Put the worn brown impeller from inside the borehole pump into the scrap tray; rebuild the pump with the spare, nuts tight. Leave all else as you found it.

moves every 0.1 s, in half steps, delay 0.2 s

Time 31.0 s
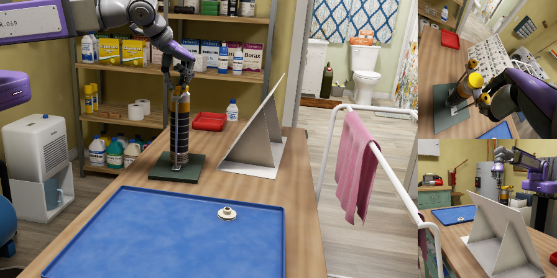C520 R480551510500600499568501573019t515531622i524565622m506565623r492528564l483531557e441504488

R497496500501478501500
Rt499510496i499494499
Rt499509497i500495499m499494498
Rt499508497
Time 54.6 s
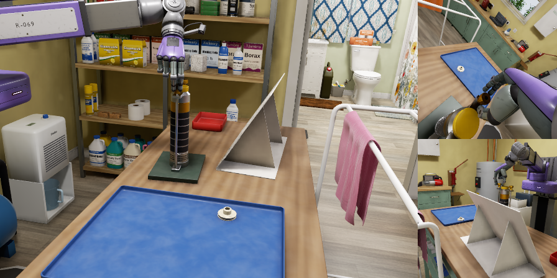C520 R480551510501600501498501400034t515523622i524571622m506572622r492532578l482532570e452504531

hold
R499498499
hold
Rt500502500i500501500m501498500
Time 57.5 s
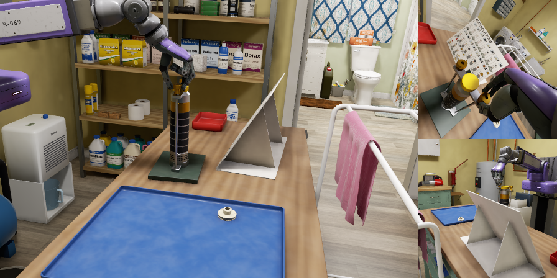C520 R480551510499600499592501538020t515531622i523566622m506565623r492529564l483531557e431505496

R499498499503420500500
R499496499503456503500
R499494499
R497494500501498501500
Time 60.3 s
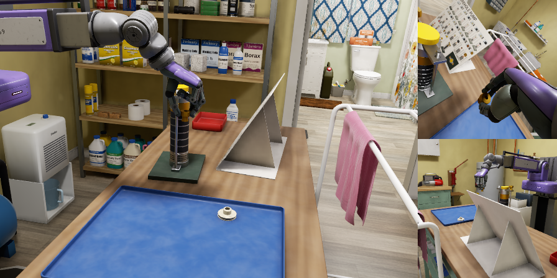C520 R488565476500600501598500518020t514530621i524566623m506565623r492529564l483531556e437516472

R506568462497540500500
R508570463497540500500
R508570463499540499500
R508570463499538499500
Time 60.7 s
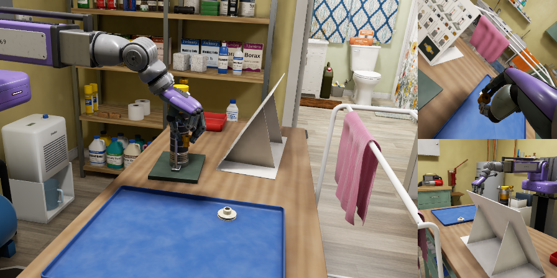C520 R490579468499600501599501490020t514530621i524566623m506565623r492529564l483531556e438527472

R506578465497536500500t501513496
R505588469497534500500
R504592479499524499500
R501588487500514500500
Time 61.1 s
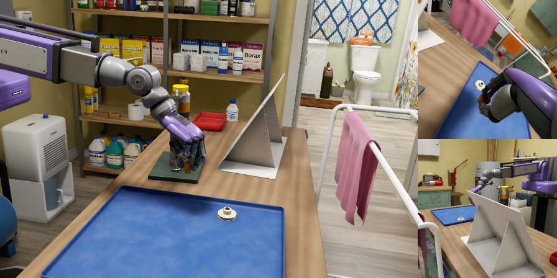C520 R492595461500600500594500465020t515530621i524566623m506565623r492529564l483531556e440541472

R498572496
R499552499
R497526500
hold
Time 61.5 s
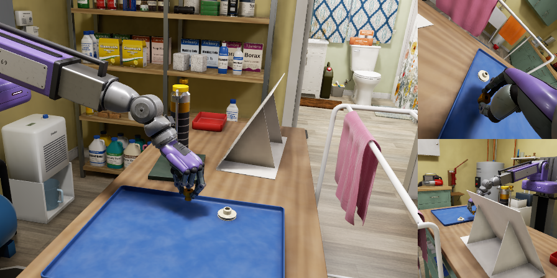C520 R492610459500600501591501459020t515530621i524566623m506565623r492529564l483531556e442553472

hold
hold
R499508499
R499516499
R500518500
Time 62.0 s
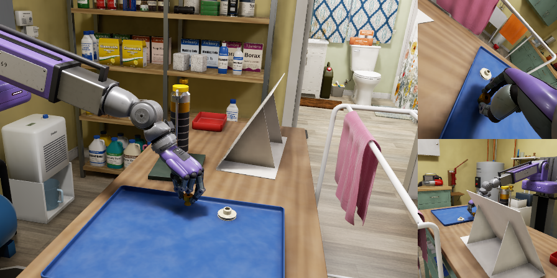C520 R492612459500600500591500459020t515530621i524566623m506565623r492529564l483531556e442554472

R500514500
hold
hold
hold
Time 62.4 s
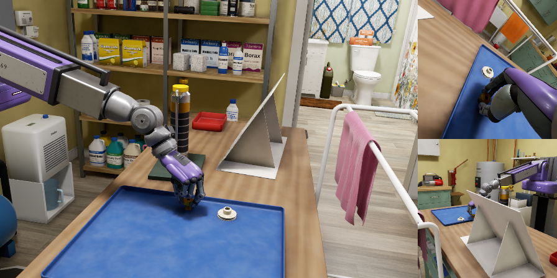C520 R492615459500600500591500459020t515530621i524566623m506565623r492529564l483531556e442557472

R499500499t501506498i499498499m500495498r500500499
R499500499501500499500t499500500i500499500m500499500r500500501l500500501
Rt500499500i500501500m500501500r500500499l499500500
R499500499504500498500r500500499l501500500
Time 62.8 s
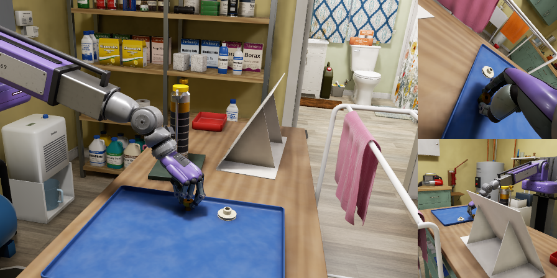C520 R492615459500600500591500459020t515530622i523566623m506565623r492529564l483531556e442558472

Rt500500499i500502500m500502500r500500499l501500500
R499496499t500499500l501500500
R497480500t500496500i500505500m500505500r500500501l500500501
R497462500497500500500t500495500i500503500r500501507l500499505
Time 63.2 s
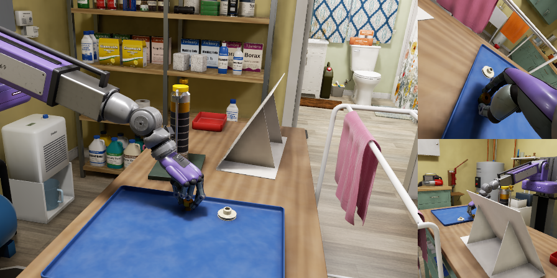C520 R492616459501600502591500459024t515528621i524568623m506567623r492529564l483531556e442558471

R499444499t500496500r500501506l500500509
R500438500496500502500i500501500l500500506
R500442500r500501503l500500506
R499456499r499501503l500502507
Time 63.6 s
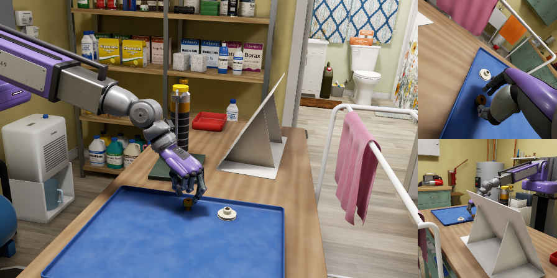C520 R492607459501600501591500459032t515524622i524571623m506571623r492529570l482530562e441550472

R499474499r499501503
Rr499501503
R499498499r500501503
Rr500500502
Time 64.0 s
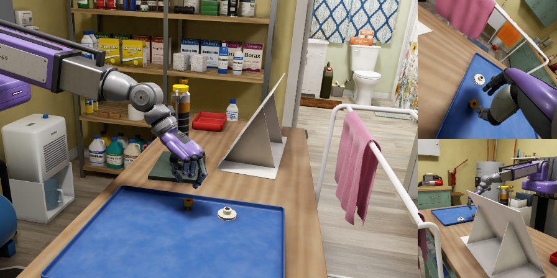C520 R492600459500600500591500459033t515523622i524572623m506571623r491531575l482531568e441545472

Rl501500502
R499488504500502500500t500496500i500504500m500504500
R497472511500506500500m500505500
R495448523500512500500
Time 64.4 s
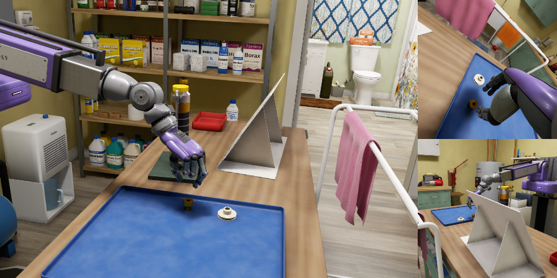C520 R492600459500600500591500459033t515523622i524572623m506571623r491531578l482532570e441544473

R494426535500520500500
R494408544500524500500
R494400547500526500500
R493398548500526500500
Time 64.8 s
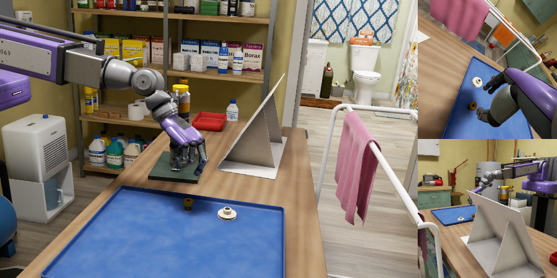C520 R492588465500600500586500450041t515520622i524576623m506576623r491531578l482532571e441533481

R493396551500526500500
R493396551501526501500
R494396550501526501500
R493398551500526500500
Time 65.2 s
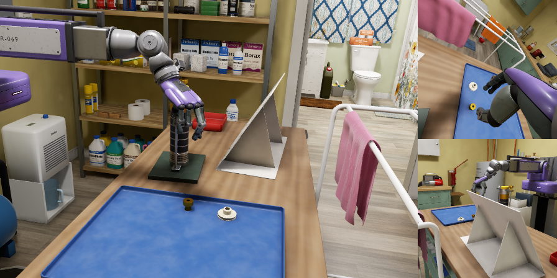C520 R490568475500600500576500435041t515519622i524576623m506576623r491531578l482532571e442516493

R491402558500528500500
R490416571501528501500
R488434585501528501500
R487456598500528503500
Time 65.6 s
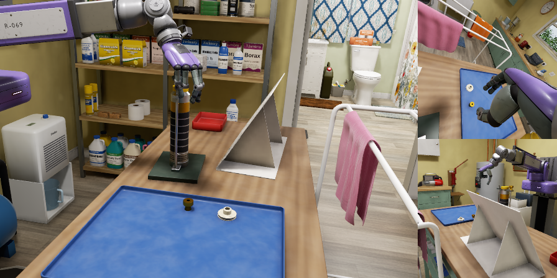C520 R489548486501600500562500421041t515519622i524576623m506576623r491531578l482532571e444500506

R487476606499528501500
R487492612500528500500
R485500613501526501500
R485502611501526501500
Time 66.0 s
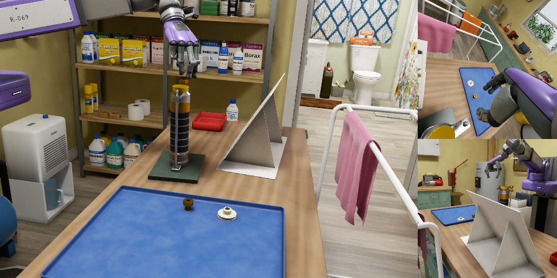C520 R486540506501600499545499411041t515519622i524576623m506576623r491531578l482532571e446495527

R487502604501524501500
R488502588501520501500
R490500565501514501500
R494500538501508501500
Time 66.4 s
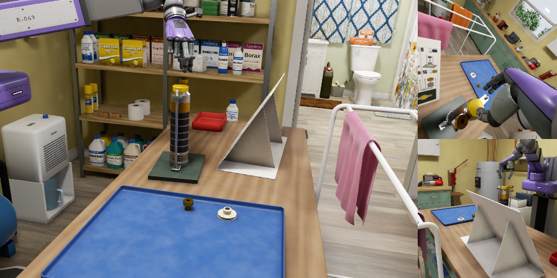C520 R484540528501600499528499404041t515519622i524576623m506576623r491531578l482532571e449495547

hold
R500500503
R499500499501500501500
R499498499
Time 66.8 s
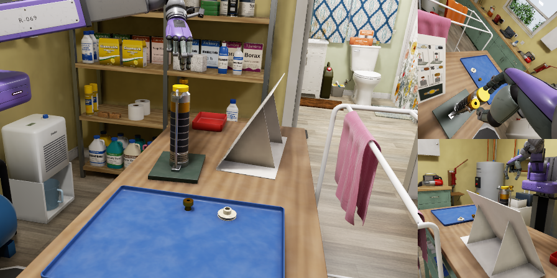C520 R483540536500600499523499403041t515519622i524576623m506576623r491531578l482532571e450495551

R499498499500502500500t500502500i500498500m500498500
R499502499500506500500t500501500
R499508499500512500500t501506500i500498500m500498500r500500499l500500499
R499514499500522500500t500501500l500501500
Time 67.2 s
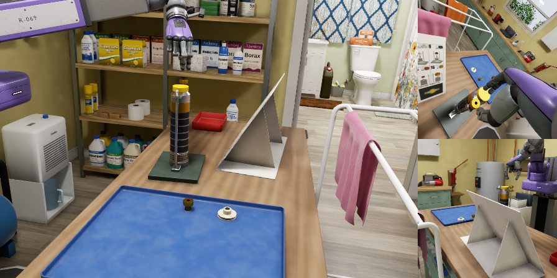C520 R483540536500600500522500403040t515520622i524575623m506575623r491531578l482532571e451495552

R499518499500530500500m500499500
R499520499500532500500t500505499i500496500m500496499r500499498l501500499
R497520497500532500500t500500501i500499500m500499500r500499500l501500501
R498520496500528500500t500502500i500499500m500499500l501500500
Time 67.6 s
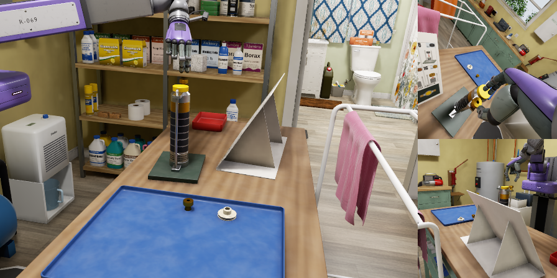C520 R483544536500600500506500400036t515522622i524573623m506574623r491531578l481532570e455498553

R500520497500522500500t500499501r500500501l500501501
R499524499501514501500
R499524499501508501500
R497514497500504500500
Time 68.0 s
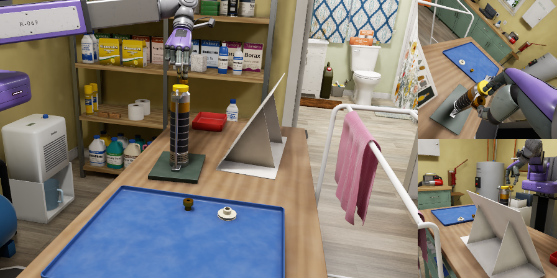C520 R483548536500600500488500401033t515524622i524572623m506572623r491531578l482532570e460502554

hold
Rr500500499
hold
hold
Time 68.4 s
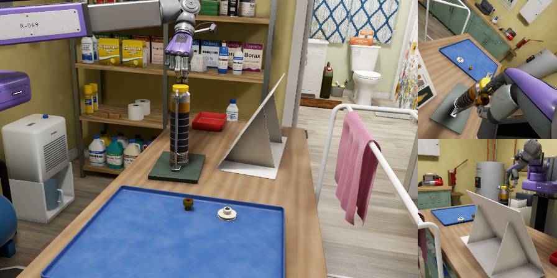C520 R483551536500600500485500401033t515524622i524572623m506572623r491531578l482533570e460504554

Rt500504500i500497500m500497500
Rt500506500i500493500m500494500
Ri500490500m500491500
R499500499t500501500i500495500m500495500
Rt500500499i500495499m500495500
Rt500506498i499497499m500499499l501500500
